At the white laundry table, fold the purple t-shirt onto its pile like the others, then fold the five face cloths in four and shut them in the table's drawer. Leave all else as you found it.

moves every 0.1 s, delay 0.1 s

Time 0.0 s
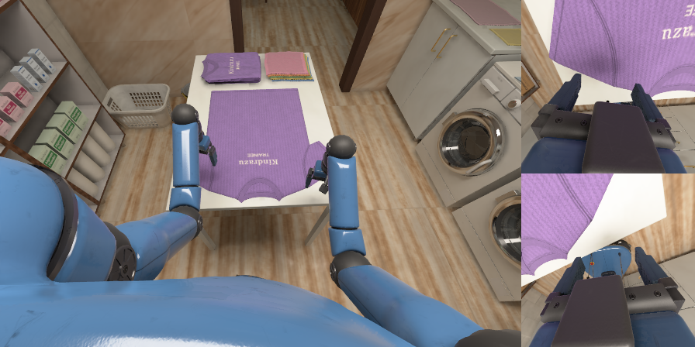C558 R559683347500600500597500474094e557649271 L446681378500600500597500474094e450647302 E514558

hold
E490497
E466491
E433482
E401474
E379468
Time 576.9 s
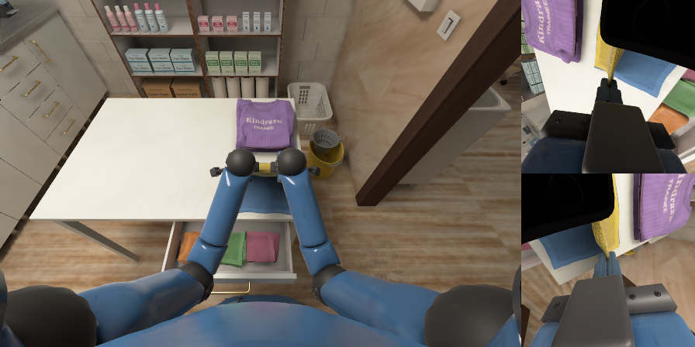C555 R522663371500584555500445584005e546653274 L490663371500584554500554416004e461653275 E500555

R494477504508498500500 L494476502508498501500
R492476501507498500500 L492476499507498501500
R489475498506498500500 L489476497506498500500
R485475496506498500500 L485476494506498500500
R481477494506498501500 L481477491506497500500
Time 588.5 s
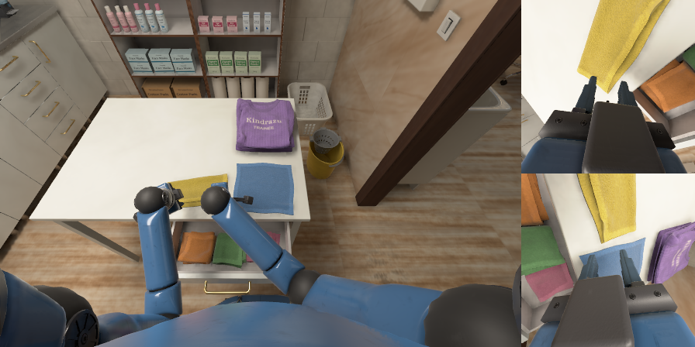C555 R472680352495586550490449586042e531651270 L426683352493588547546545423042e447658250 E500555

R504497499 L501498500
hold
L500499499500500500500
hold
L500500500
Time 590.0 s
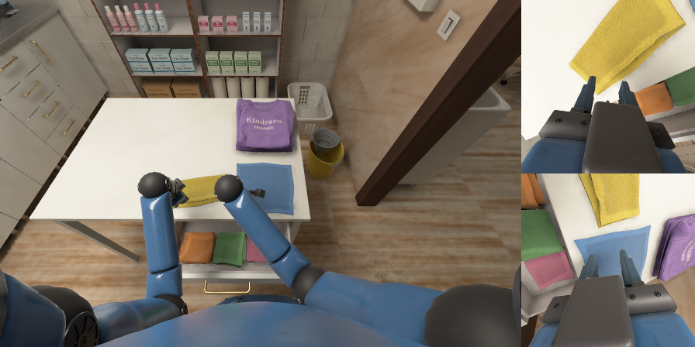C555 R482680355496590544492456589042e534652272 L429683355495592538573529439045e446657260 E500555

R518500506496501499500 L505502507496485493500
R518500506496501499503 L505502507495484493500
R518500507496501500500 L505502507495484494500
R519500507496501500500 L505502508495484494503
R520501506496502500500 L506503508495484494500
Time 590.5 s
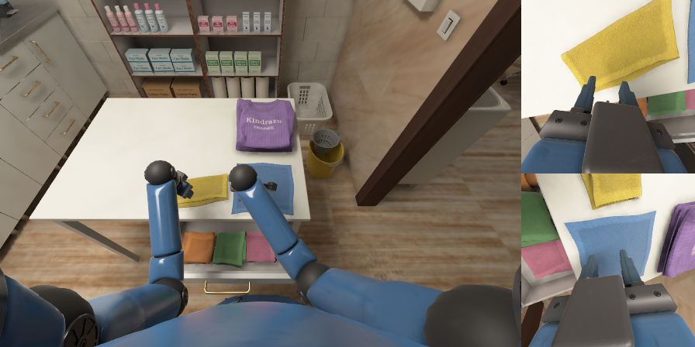C555 R492681358498593537493463593045e536651274 L432685360497596528591514462045e445655269 E500555

R520501506496502500500 L506502507495485495500
R519501507496501499500 L505502507495486496500
R519500507496501499500 L505503507495487496500
R518500507496501500500 L505503507495488496500
R518501507496501500503 L505503507495489497500
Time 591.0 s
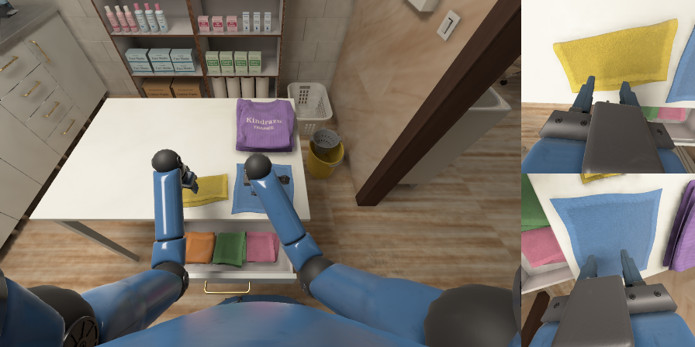C555 R502681362499596529495471595045e539651278 L435686364499598518599504487048e444653278 E500555

R518501507496502500500 L504504507495490498500
R519502508496502499500 L504505507495490498503
R521502509496502499500 L505507508494490498500
R522503510495502500500 L505508508494491498500
R521503510495502500500 L504508508494492499500
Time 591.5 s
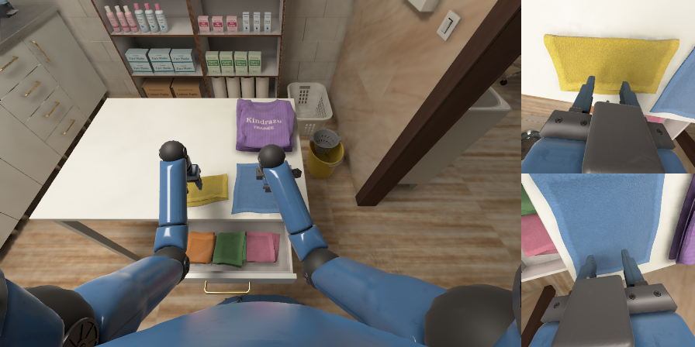C555 R513682367500598521498479598048e541649283 L437690368500600507600500506051e444649286 E500555

R519503509496502500500 L504509507495493499500
R516503508497502500500 L503510505496495499500
R513502506497501500503 L502510503498497500500
R510501504 L501511501499498500500
R508500502499500499500 L500511500
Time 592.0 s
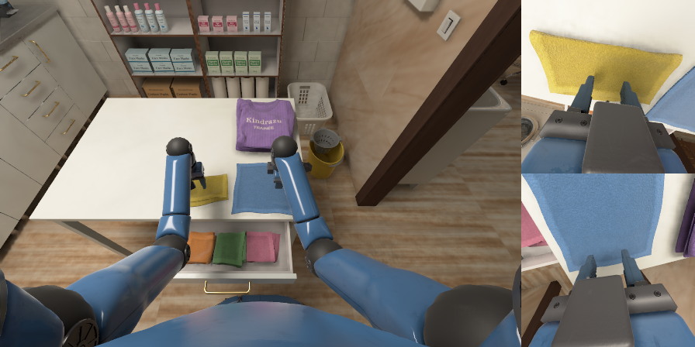C555 R522684370500599515501485599048e543647287 L439696370500600500599500514051e444647291 E500555

R506500502 L499512500
R505500502499500500500 L500513500
R504501502 L500510500
L500507500
L500503499500500500497
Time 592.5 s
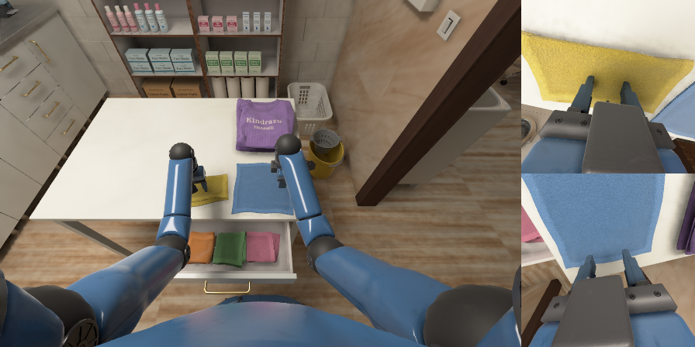C555 R524685371500599514501486599051e544647289 L439702370500600500599500514051e444647291 E500555

R500499500 L500501499
hold
L500502500500500500496
hold
L500501499500500500503
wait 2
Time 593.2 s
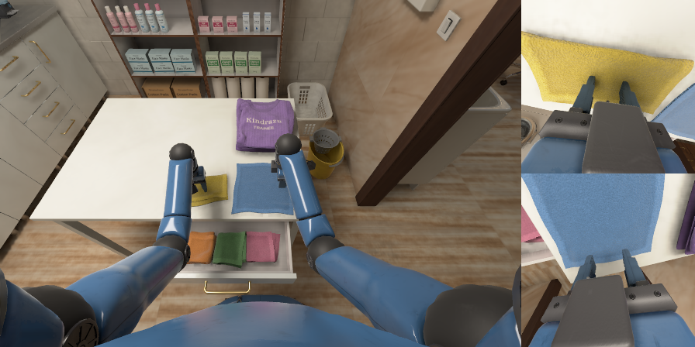C555 R524684372500599514501486599051e544647289 L439701371500600500599500515047e444647291 E500555

hold
L500501499500500500494
hold
hold
hold
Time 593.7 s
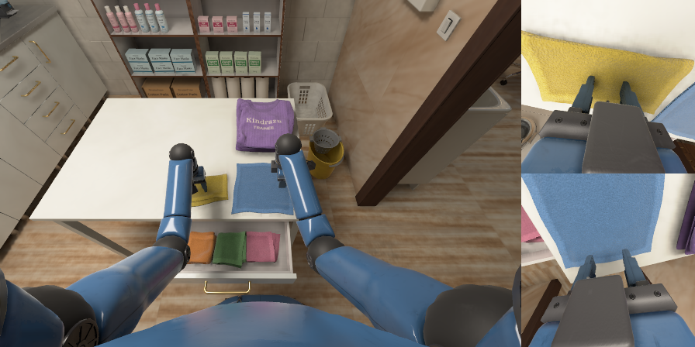C555 R524684372500599514501486599051e544647289 L439701370500600500599500515044e444647291 E500555

L500501500499500500494
hold
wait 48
L500502499500500500493
hold
L500501500
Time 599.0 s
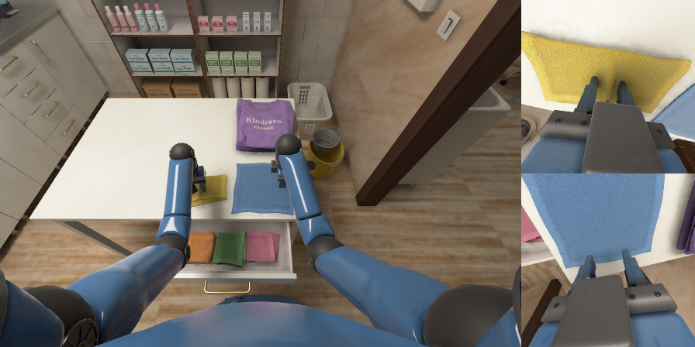C555 R524684372500599514501486599051e544647289 L439702370500600500599500515038e444647291 E500555

hold
L500501499500500500494
hold
hold
hold
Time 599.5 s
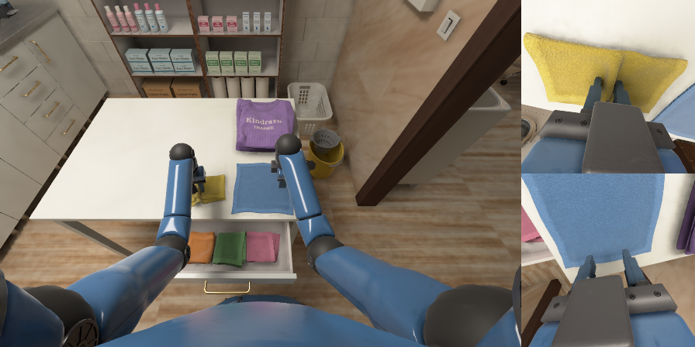C555 R524684371500599514501486599051e544647289 L439701370500600500599500515026e444647291 E500555

L500501499500500500493
hold
L500502500
L500502500500500500493
hold
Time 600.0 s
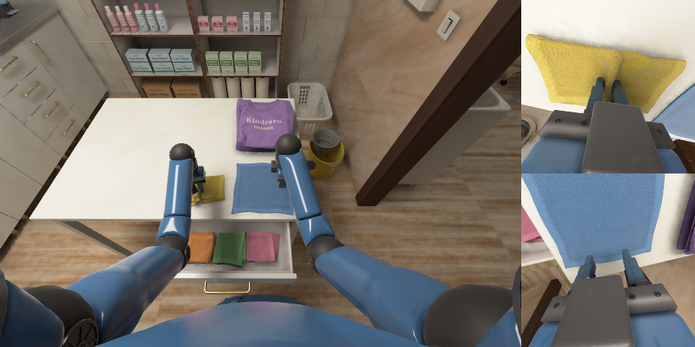C555 R524684372500599514501486599051e544647289 L439701371500600500599500515014e444647291 E500555

hold
L500502499499500500494
hold
L500502499
L500502499500500500494
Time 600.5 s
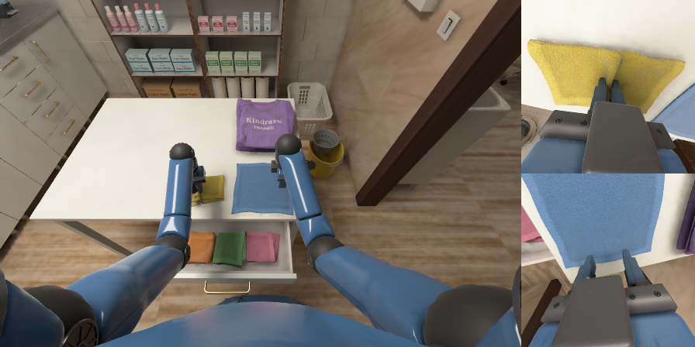C555 R524684372500599514501486599051e544647289 L439701371500600500599500515012e444647291 E500555

L500502499500500500494
L500502499500500500495
R500500500 L500502499500500500495
L500502499500500500495
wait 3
L500500499
L500497499
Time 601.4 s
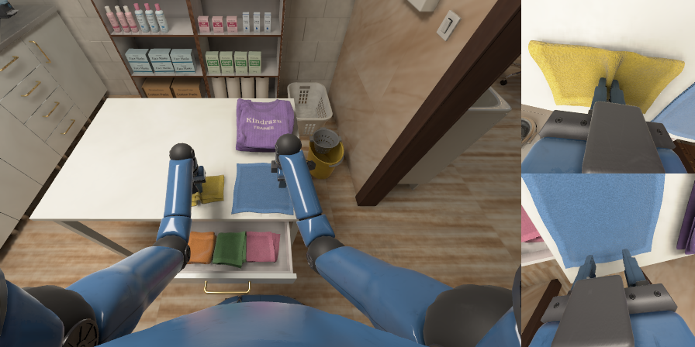C555 R524684371500599514501486599051e544647289 L439701371500600500599500515011e444647291 E500555

L500492499501501501500
L500487499502501501500
L500482499502500501500
L499479498502500502500
L499478499503501503500
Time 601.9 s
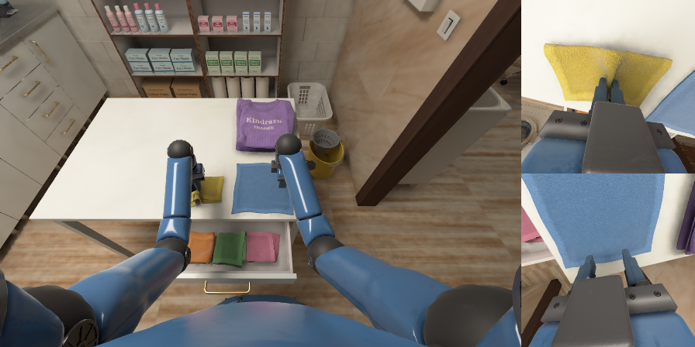C555 R524684371500599514501486599051e544647289 L438693370498600504599502514010e445648289 E500555

L499479499503501503500
L499479499504501502500
L499479498504501503500
L497479496504501504500
L495479494505501505500
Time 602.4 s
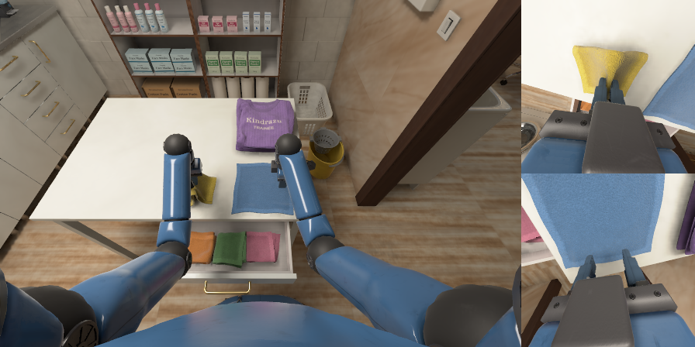C555 R524684371500599514501486599051e544647289 L438682369492599511599506512010e446649287 E500555

L493478490506502507500
L491478487507502508500
L489483485506502509500
L488489484505502510500
L487494482504502511500
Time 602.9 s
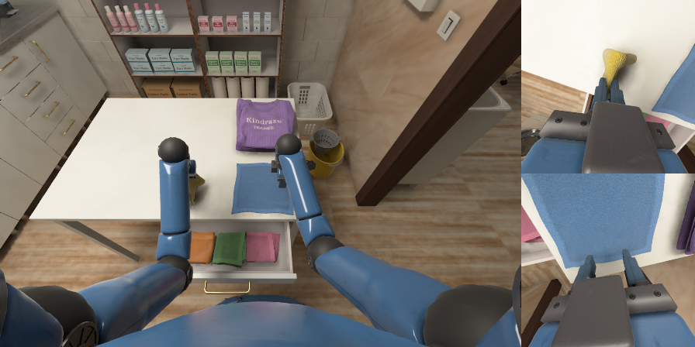C555 R524684371500599514501486599051e544647289 L432672362478595524597520510010e447653277 E500555

L486498479503502512500
L485500475501501513500
L483501472499501513500
L481501470498500513500
L480501469496500514500
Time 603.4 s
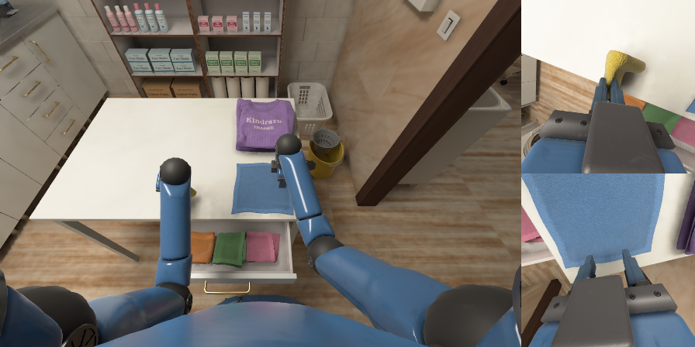C555 R524684371500599514501486599051e544647289 L423672348457587526590542508010e448657262 E500555

L481501469494499513500
L481501470494499512500
L482501472493498511500
L483502474493498510500
L483506477493497509500
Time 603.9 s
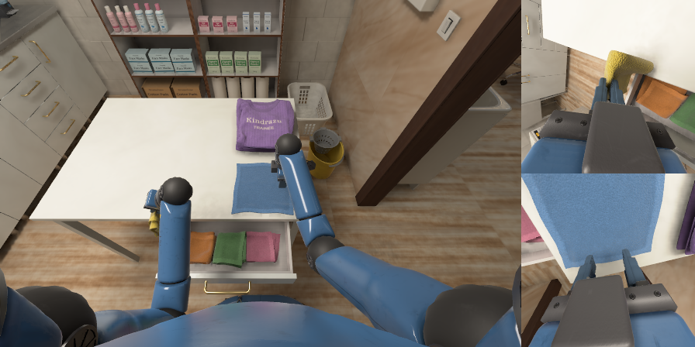C555 R524684371500599514501486599051e544647289 L413672332439578515579561504009e448658250 E500555

L483510479493497508500
L484514480493497507500
L485518481493497506500
L488519485494497504500
L492518490497498503500
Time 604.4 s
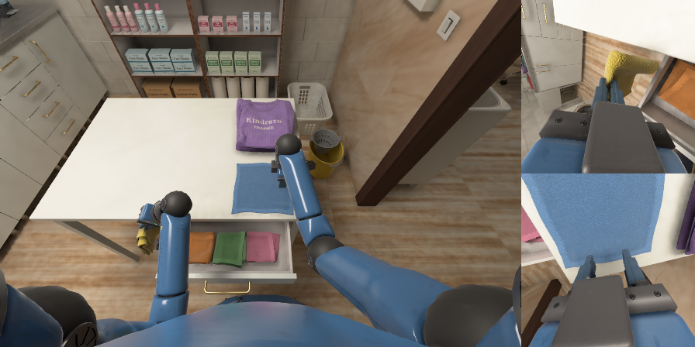C555 R524684371500599514501486599051e544647289 L404681322429571502571571500009e448658243 E500555

L498517495
L502516499
L503513500499500500500
L503509500
L502504500
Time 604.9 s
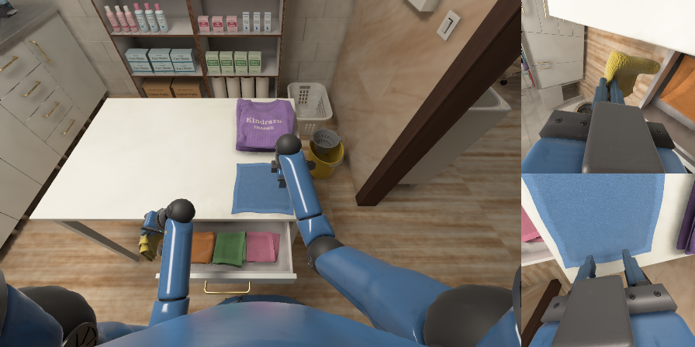C555 R524684371500599514501486599051e544647289 L404689321428569500569572499009e448658241 E500555

L501501500
hold
hold
hold
hold
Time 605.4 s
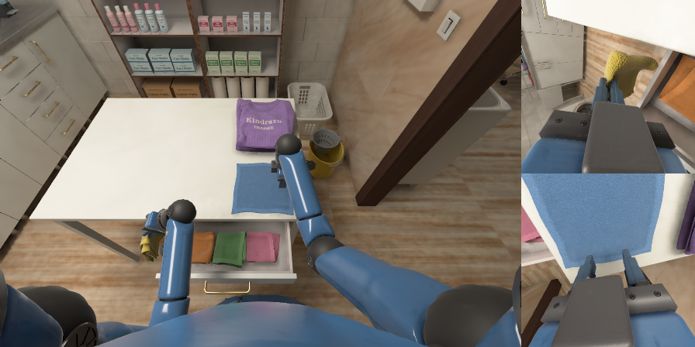C555 R524684371500599514501486599051e544647289 L404689321428570500570572499009e448658241 E500555

hold
hold
hold
hold
hold
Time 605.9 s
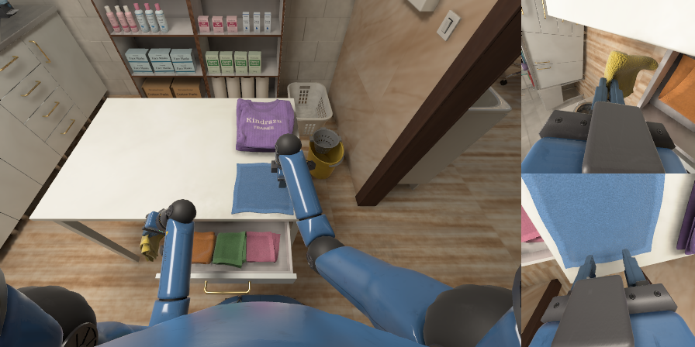C555 R524684371500599514501486599051e544647289 L404689321428570500570572499009e448658241 E500555

hold
hold
L501504500
L502509500
L503512499
L505513499
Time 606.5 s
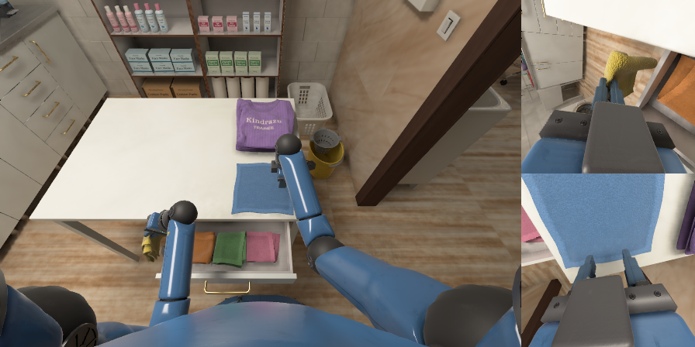C555 R524684371500599514501486599051e544647289 L405692321428570500570572499009e448658241 E500555

L509511500
L514508500
L520505500
L524505500
L525505500
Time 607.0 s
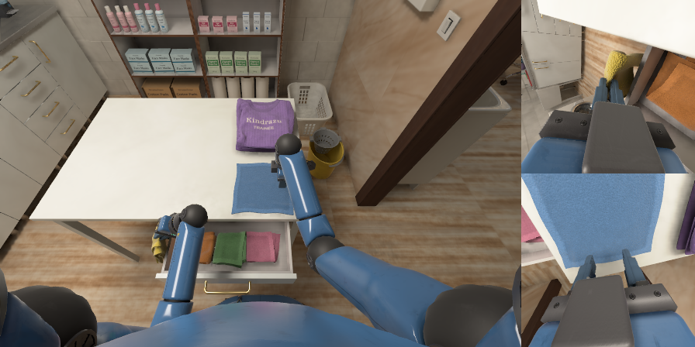C555 R524684371500599514501486599051e544647289 L414697321428569501569572499009e447658241 E500555

L526506500
L525508500
L523509500
L523511500500500499500
L523512500
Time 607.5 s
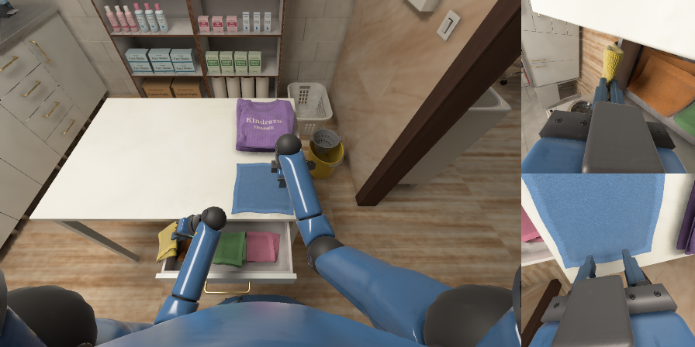C555 R524684371501599514501486599051e544647289 L427702321428570501570572499009e446658244 E500555

L522513500500501498500
L522514500
L522515500500500498500
L521516500
L521518500500500498500
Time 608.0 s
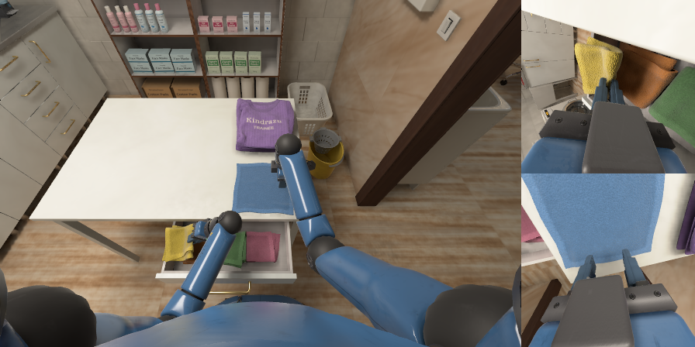C555 R524684371500599514501486599051e544647289 L440710320430571501571570499009e448658248 E500555

L520517500500500497500
L515514500
L510510500
L505505500500500499500
L502501499
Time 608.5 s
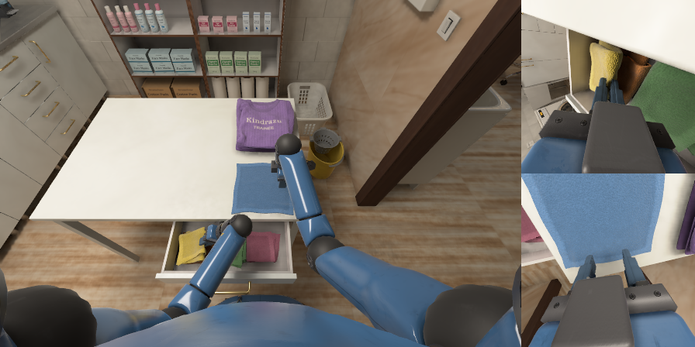C555 R524684371500599514501486599051e544647289 L447717320432573501573568499009e449658251 E500555

hold
hold
hold
L502503500
L504506500500500499500
L507509501
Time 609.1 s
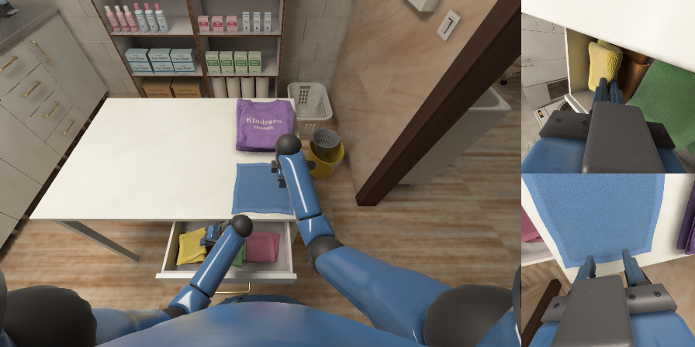C555 R524684371500599514501486599051e544647289 L447718320432573501573568499009e450658252 E500555

L508511500500500499500
L508509500500500498500
L506507500
hold
L501501500
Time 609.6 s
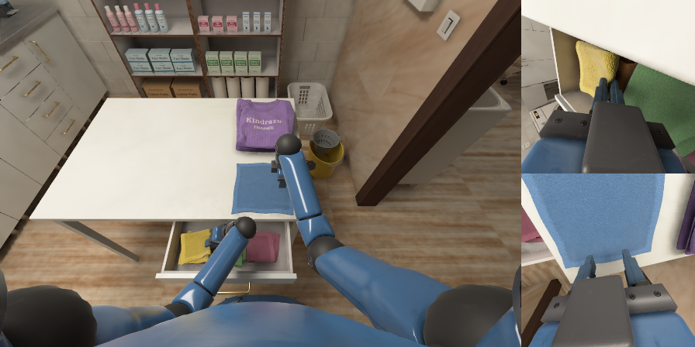C555 R524684371500599514501486599051e544647289 L451722320433574501574567499009e451658253 E500555

hold
hold
L499499500500500500509
L498499500500500500515
L497498500
L496497500500500500523
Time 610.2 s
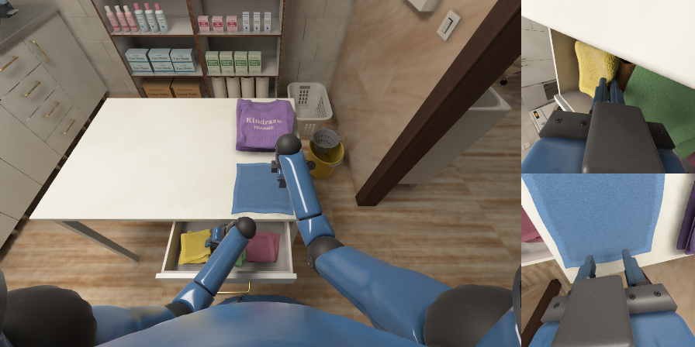C555 R524684371500599514501486599051e544647289 L450722320433575501575567499019e451658253 E500555

L496496499
L497496499
L501494500
L504492500
L508489500
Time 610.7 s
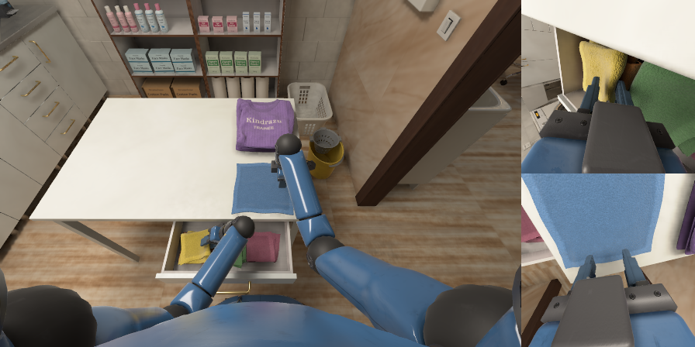C555 R524684371500599514501486599051e544647289 L450719320433575501575567499032e450658252 E500555

L510487500500500499500
L512485500
L512483500500500499500
L511479500500502497500
L511476501500505496500
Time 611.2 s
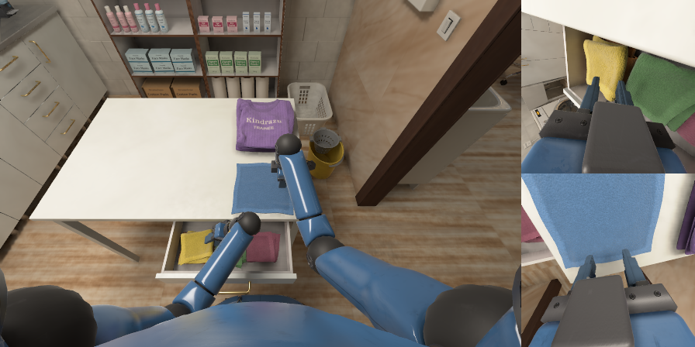C555 R524684371500599514501486599051e544647289 L456710320436577502577564498032e451658252 E500555

L511473501501507494500
L512471501501510492503
L512473501500512492500
L511478502500511493500
L506488501500507496500
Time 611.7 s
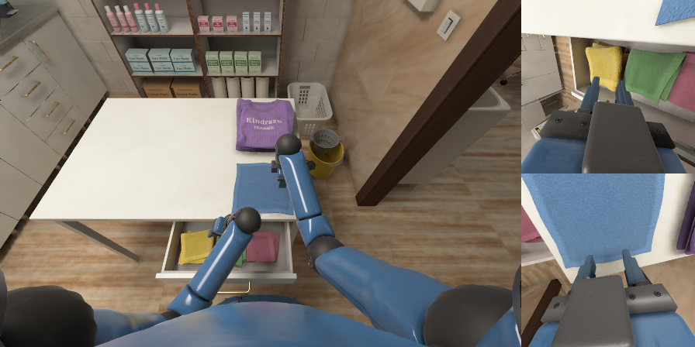C555 R524684371500599514501486599051e544647289 L463696321448584513583553484032e448658249 E500555

L502496501
hold
L500500500
hold
hold
hold
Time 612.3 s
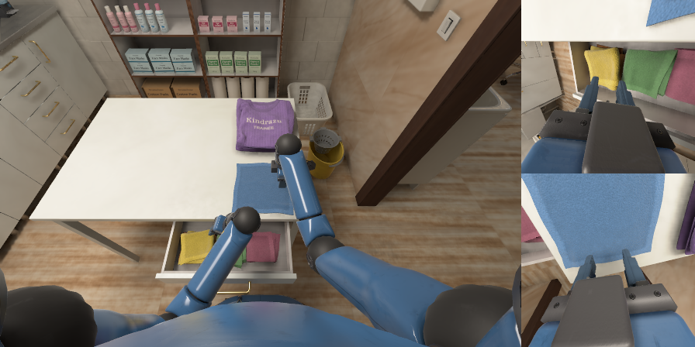C555 R524684371500599514501486599051e544647289 L463695321449585514583553482035e448658248 E500555

L505494504499505497500
L510488508499511495503
L513487511498514494500
L513488514497516495504
L513489519497517495500
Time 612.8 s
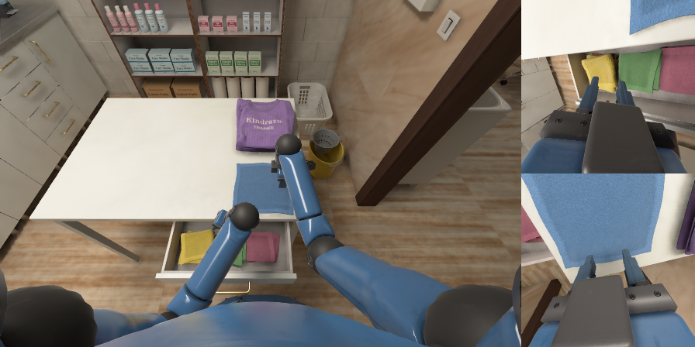C555 R524684371500599514501486599051e544647289 L468690326460589520581545464039e449658250 E500555

L513489522497517495500
L512490523496517495500
L512491524496518496504
L512493525496518497500
L512494525496517497500
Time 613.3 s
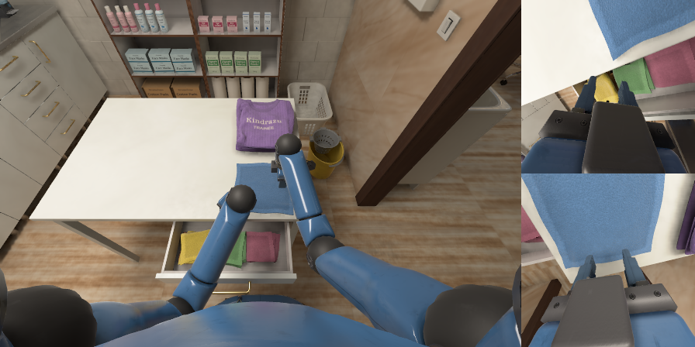C555 R524684371500599514501486599051e544647289 L475685339475594524568535435043e454657259 E500555

L512496523496516497500
L511497522496516497500
L511499522496516497500
L511500522496516497504
L511501523496517497500
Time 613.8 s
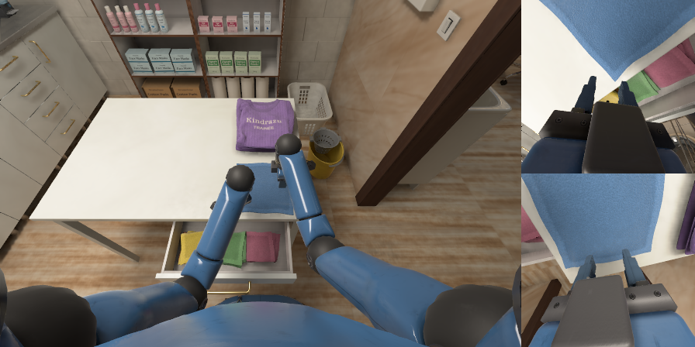C555 R524684371500599514501486599051e544647289 L482684351487597522546526415043e458655270 E500555

L511501524496517498505
L511501524496517498500
L511501524496517498503
L510502524496516499500
L509502522496514499500
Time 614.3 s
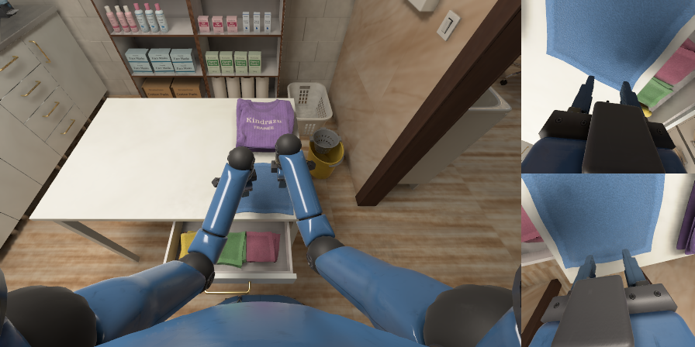C555 R524684371500599514501486599051e544647289 L488685365497599517516517403049e462649284 E500555

L508501519497512499500
L506501515498511500500
L504501510498508500500
L503500507499504500500
L501499504500502500500
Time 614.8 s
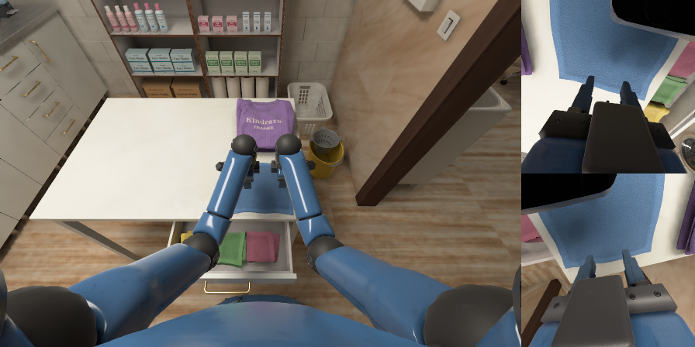C555 R524684371500599514501486599051e544647289 L491686372500599512499512401049e464645292 E500555

hold
L500500499
hold
hold
hold
R500502500499501500500 L500502501499500500500
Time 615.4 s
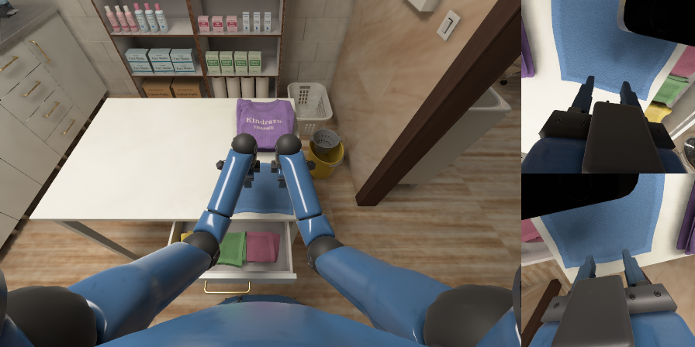C555 R524684371500599514501486599051e544647289 L491686372500599512499512401049e464645292 E500555

R500506501497501500497 L500505502497501500500
R499510502496502500500 L499509503496502500500
R499514502494502500500 L499512505495502500500
R499516503494502500500 L500514505495502500500
R500516503494502500500 L500515504495502500500
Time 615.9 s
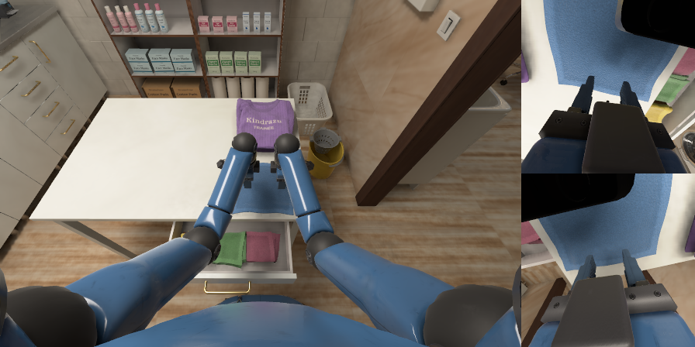C555 R524690372501600506504494600048e543644293 L491690374500600505496505400049e465642297 E500555

R500516502495502500500 L499515503496502500500
R500514501497502501500 L499514502497501500500
R500513500 L500512501
R500512500500500500500 L500512500
R500512499 L500512499
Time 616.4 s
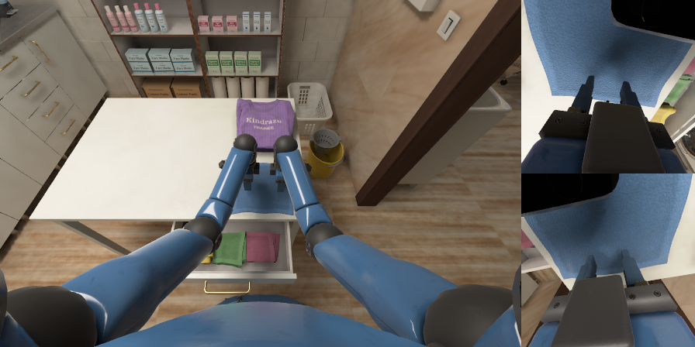C555 R524698373500600500507500600048e543642296 L491698375500600499494499400049e465639300 E500555

R500511500 L500511499
R500509500 L500508500
R500505500 L500505500
L500503500500501500497
R500502500
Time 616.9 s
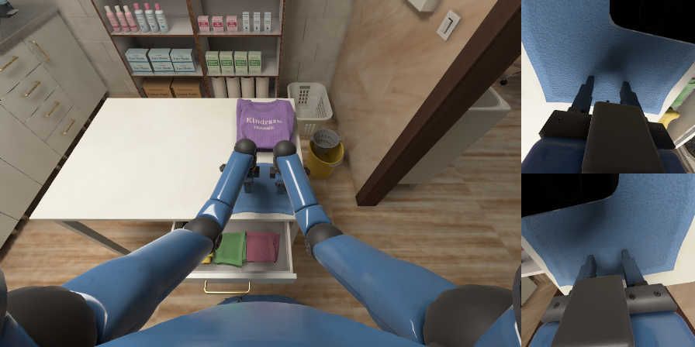C555 R524702373500600500506500600048e543643296 L491702376500600500494500400049e465639300 E500555

L500503500500500500500
L500503500500500500509
hold
hold
hold
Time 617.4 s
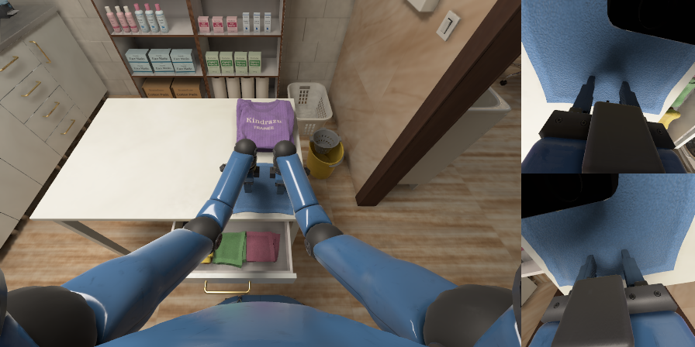C555 R524702374500600500506500600048e543642296 L491702376500600500493500400047e465639301 E500555

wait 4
R500502500500500500494 L500503500500500500494
hold
hold
hold
R500502500500500500494 L500503500500500500494
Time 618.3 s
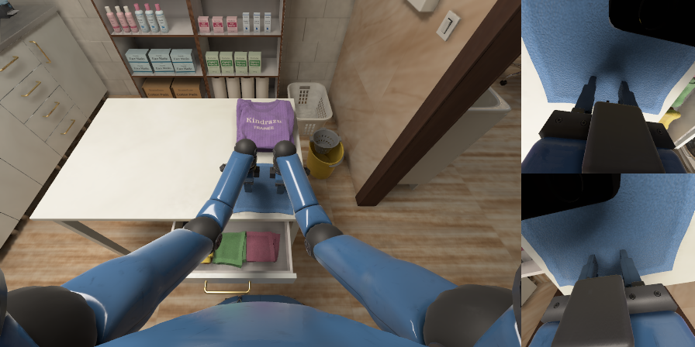C555 R524702374500600500506500600042e543643296 L491702376500600500493500400043e465639301 E500555

hold
R500502500500500500497 L500503499499500500497
hold
L500503500500500500500
R500502500499500500496 L500502500500500500496
